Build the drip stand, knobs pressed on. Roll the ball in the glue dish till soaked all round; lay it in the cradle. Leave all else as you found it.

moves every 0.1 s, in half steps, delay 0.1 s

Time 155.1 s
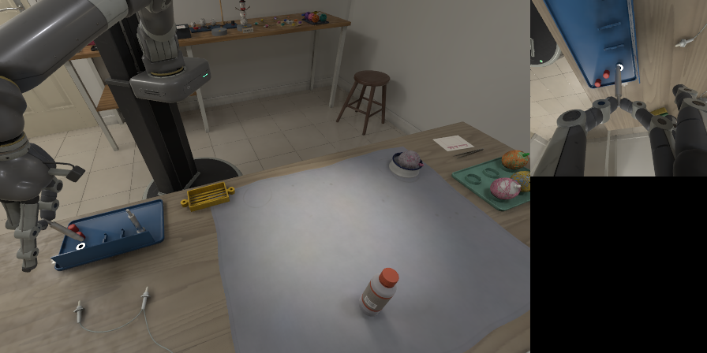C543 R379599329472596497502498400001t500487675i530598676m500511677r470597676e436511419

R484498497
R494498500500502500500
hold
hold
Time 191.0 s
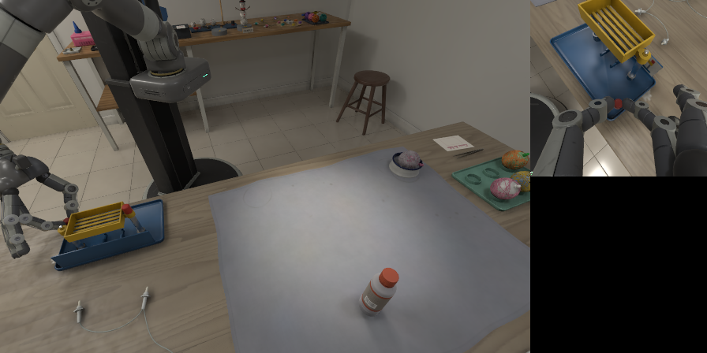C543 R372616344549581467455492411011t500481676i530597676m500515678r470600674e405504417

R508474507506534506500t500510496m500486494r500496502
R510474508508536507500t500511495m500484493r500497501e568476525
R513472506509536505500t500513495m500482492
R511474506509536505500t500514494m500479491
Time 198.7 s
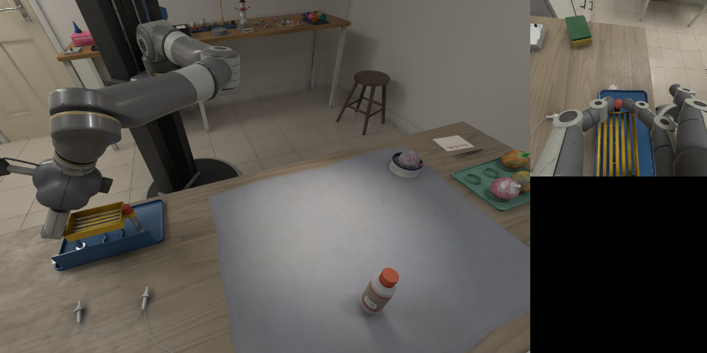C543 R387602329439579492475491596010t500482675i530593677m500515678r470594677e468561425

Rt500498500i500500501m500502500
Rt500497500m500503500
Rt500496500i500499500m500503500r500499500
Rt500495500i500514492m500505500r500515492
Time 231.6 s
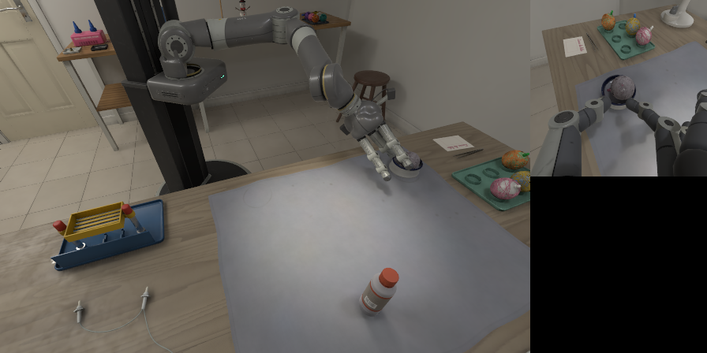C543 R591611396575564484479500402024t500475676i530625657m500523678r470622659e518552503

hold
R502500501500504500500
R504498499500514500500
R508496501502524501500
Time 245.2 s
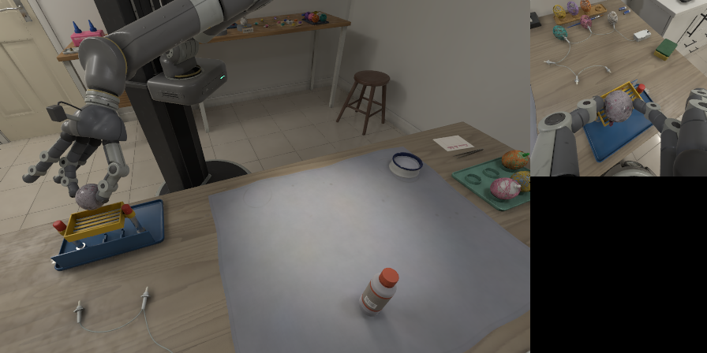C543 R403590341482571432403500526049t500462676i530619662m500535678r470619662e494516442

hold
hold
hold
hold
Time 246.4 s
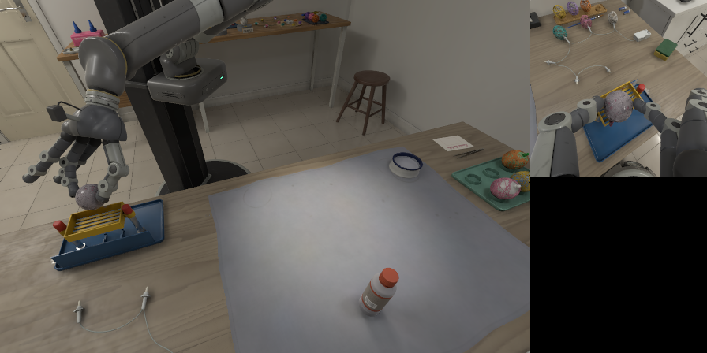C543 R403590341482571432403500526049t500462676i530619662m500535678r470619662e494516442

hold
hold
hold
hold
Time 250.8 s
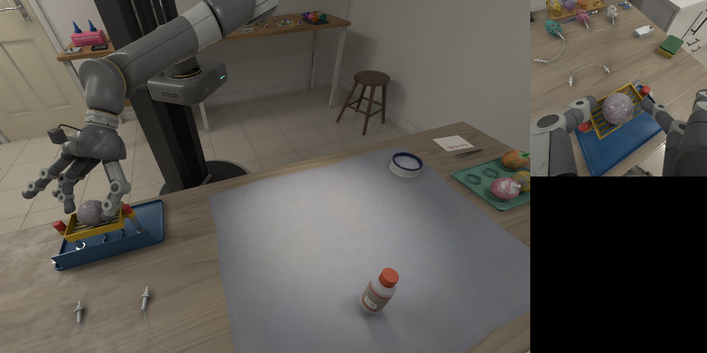C543 R402598336482571432403500526075t500450676i530624658m500548678r470624658e493521436

R505474523
R510464528t500496500m500504500
R512452540t500487500m500512500
R515440551t500479500m500520500
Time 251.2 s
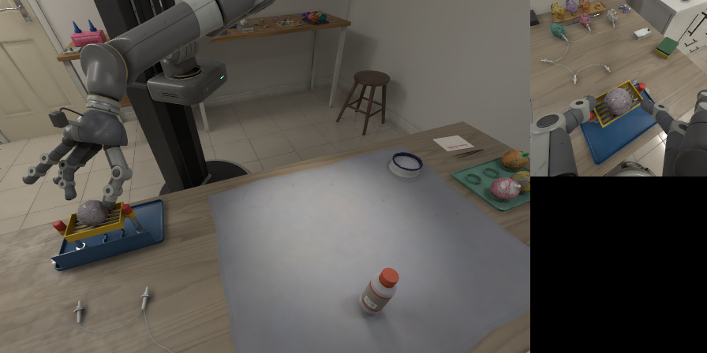C543 R404590343482571432403500526082t500446676i530625657m500552678r470625657e495515444

R515432562t500479500m500521500
R516428566t500484500e515456583
R517434563e513468580
R514444553e510476571
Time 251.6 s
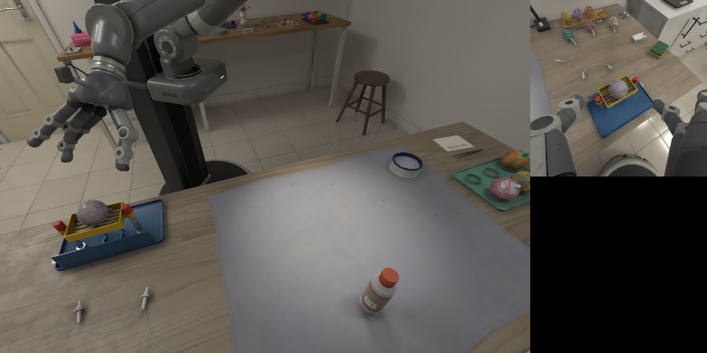C543 R407575357482571431403500526123t500426676i530625657m500572679r470625657e498505461

R510456541e509484556
R509468530t500499500e505490542
R505484516e503494522
Re500498506
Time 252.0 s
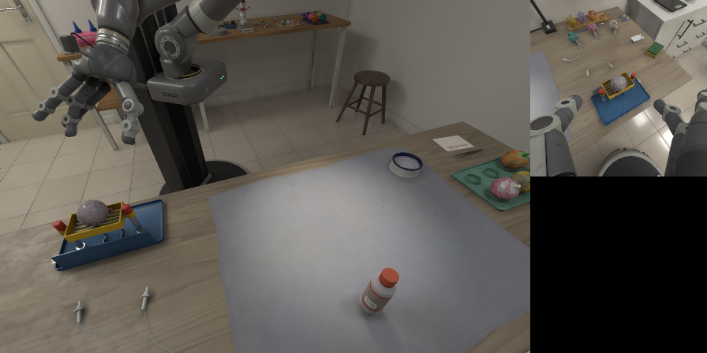C543 R409568364482571432403500526125t500425676i530625657m500573678r470625657e499503471

R499500497
hold
hold
hold
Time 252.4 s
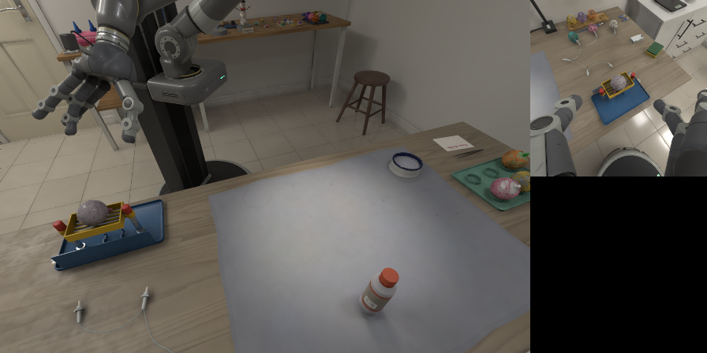C543 R409568364482571432403500526125t500425676i530625657m500573678r470625657e499503471

hold
hold
hold
hold
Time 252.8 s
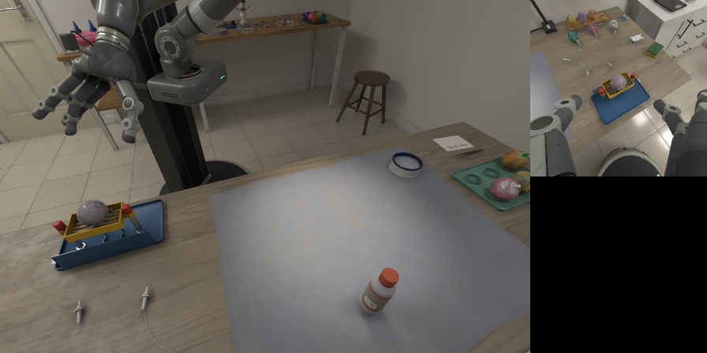C543 R409568364482571432403500526125t500425676i530625657m500573678r470625657e499503471

hold
hold
hold
hold
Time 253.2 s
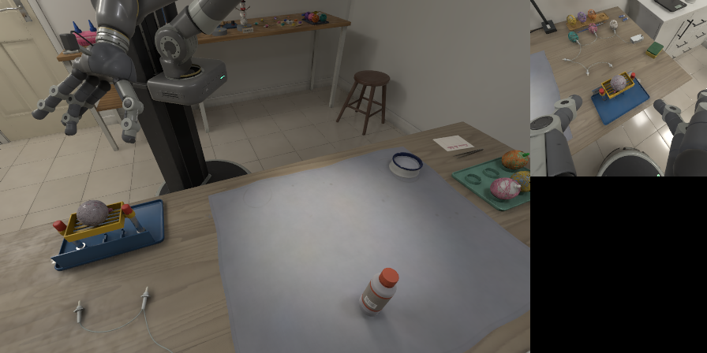C543 R409568364482571432403500526125t500425676i530625657m500573678r470625657e499503471

hold
hold
hold
hold
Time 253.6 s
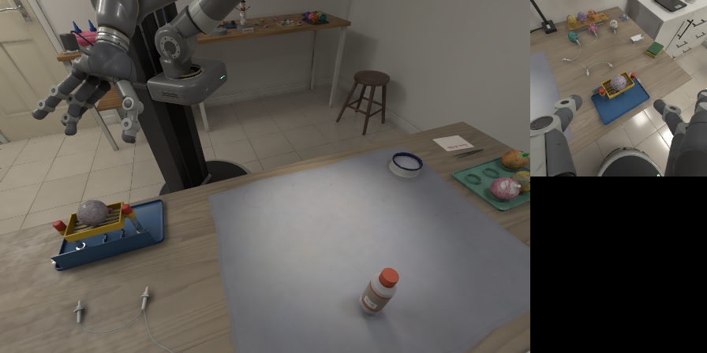C543 R409568364482571432403500526125t500425676i530625657m500573678r470625657e499503471

done
